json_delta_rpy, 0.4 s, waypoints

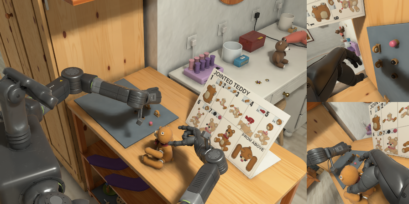R 569 -8 157, -53 80 -28, 83 56 0, 59, tips 15 -4 124, 15 97 126, 6 43 74, -10 40 66, -21 39 59. L 621 306 119, 17 84 -52, -95 28 15, 23, tips 15 -28 124, 24 -66 126, 6 -66 125, -10 -40 66, -22 -39 60. Base. Camera 27 -764 1028, 40 69 -61, 86 -51 -1

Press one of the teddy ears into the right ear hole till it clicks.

{"right": {"position": {"x": -0.1, "y": 0.1, "z": 0.3}, "thumb": {"thumb_x": 0.1, "thumb_y": 0.4, "thumb_z": -0.1}, "index": {"index_x": 0.1, "index_y": -0.5, "index_z": 0.0}, "middle": {"middle_x": 0.0, "middle_y": 0.0, "middle_z": 0.1}, "ring": {"ring_x": -0.1, "ring_y": -0.1, "ring_z": 0.0}, "little": {"little_x": 0.0, "little_y": 0.3, "little_z": -0.1}}, "left": {"position": {"x": 20.1, "y": 42.2, "z": -30.5}, "rotation": {"roll": -2.8, "pitch": -5.2, "yaw": 18.0}, "thumb": {"thumb_x": 0.1, "thumb_y": 0.1, "thumb_z": 0.0}, "index": {"index_x": -0.3, "index_y": 0.1, "index_z": 0.2}, "middle": {"middle_x": 0.0, "middle_y": 0.4, "middle_z": 0.2}, "ring": {"ring_x": 0.0, "ring_y": 0.1, "ring_z": 0.2}, "little": {"little_x": 0.2, "little_y": 0.0, "little_z": 0.2}}}
